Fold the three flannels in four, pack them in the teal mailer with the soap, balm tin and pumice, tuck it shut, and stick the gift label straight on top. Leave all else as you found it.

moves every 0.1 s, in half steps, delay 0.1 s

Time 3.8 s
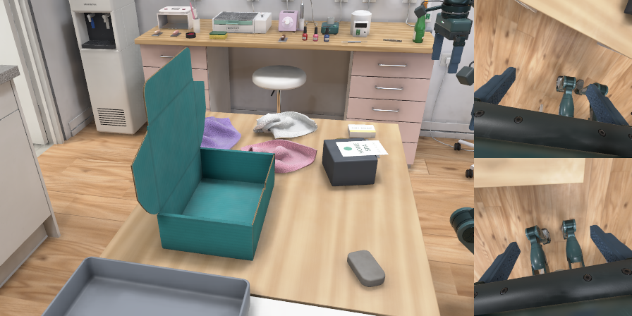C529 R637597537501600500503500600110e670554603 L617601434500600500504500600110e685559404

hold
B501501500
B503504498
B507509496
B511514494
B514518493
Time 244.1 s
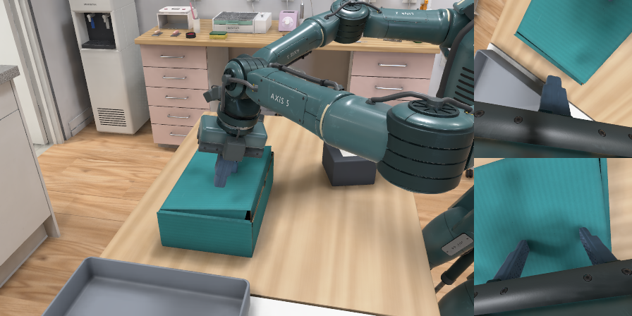C529 R494627465486599503522500597079e560558508 L486610417476596511596522515000e546556351

hold
hold
R500506500
R500508500
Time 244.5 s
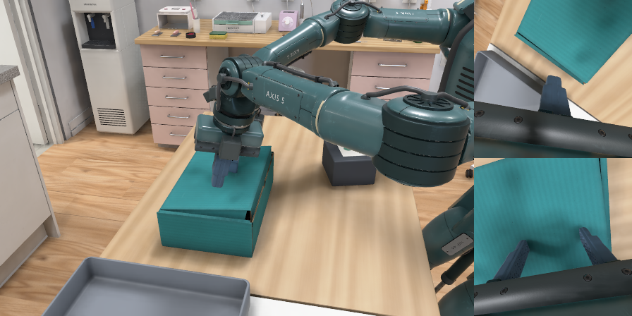C529 R494627465486599503522500597079e560558508 L486609417476597510597522513000e545555352

R500510500
R500510500
R500510500
R498510501
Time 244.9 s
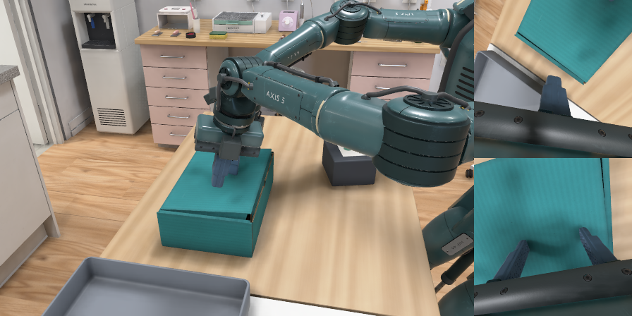C529 R495628465486599503522500597079e560558508 L486609417476597510597522514000e545555352

R498508501
R498508501
hold
R498506501
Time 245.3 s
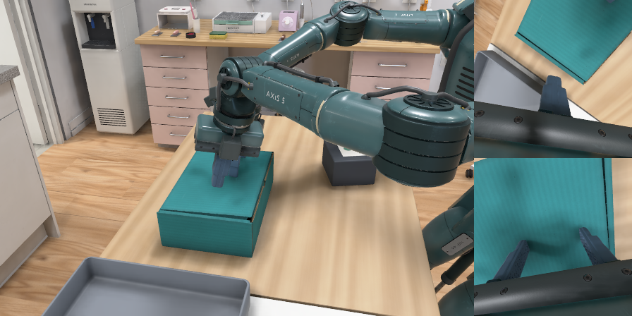C529 R495630465486599503522500598079e560559508 L486609417476597510597522514000e545555352

R498506501
R498506501
hold
hold
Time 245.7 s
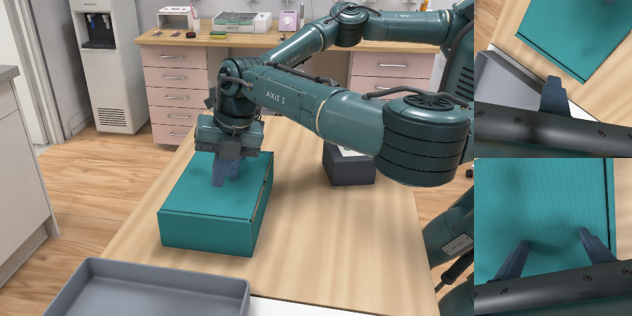C529 R495631465486599503522500598079e560560508 L486609417476597510597522514000e545555352

R498492501
R500480500500500500496
R500470500
R500468500500500500491 L500498500501500502510
R497466499499498503500 L502500504500500504506
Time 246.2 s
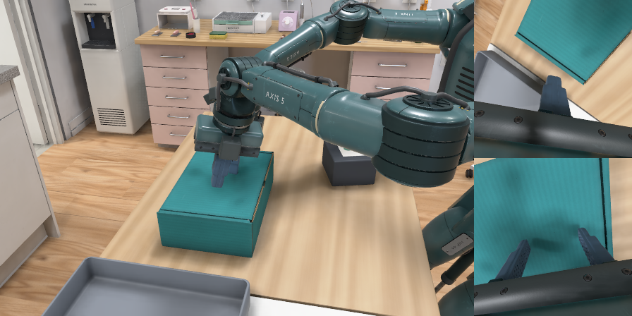C529 R495627465487599503522500597075e560558508 L486610417476597510597522514000e545555352

R496462500497494504491 L506500506499500507507
R491460500497490504500 L510500510500502512500
R487460501497488506491 L516498516500504516506
R484462500495484507500 L522500520499504523500
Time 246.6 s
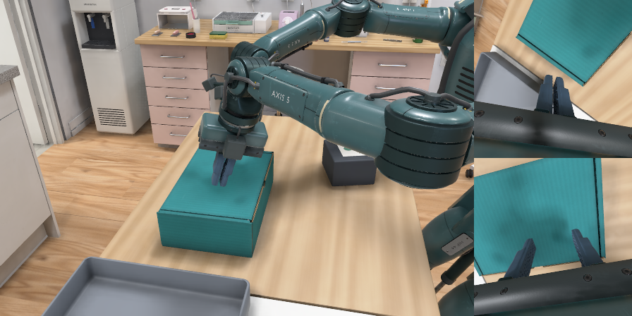C529 R493619465484599501518502598058e561554510 L487609418471595510595528513005e546555351

R484462500496482509491 L524500523499504528503
R484466500496484509500 L526498527499506530500
R484472500495484507491 L531498531500506532503
R484476500495484507500 L532498533501506534500
